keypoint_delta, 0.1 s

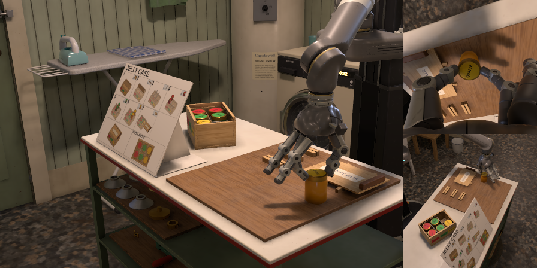R 269 517 1168, -2 100 -1, -96 -2 -29, 46, tips 0 -36 175, 30 116 164, 0 33 177, -30 118 163. Base. Camera 610, -1 33 94, 100 4 0

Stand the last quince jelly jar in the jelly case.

R500488501485500495513501504t500523493i500492505m500469490r500492506 B500500500
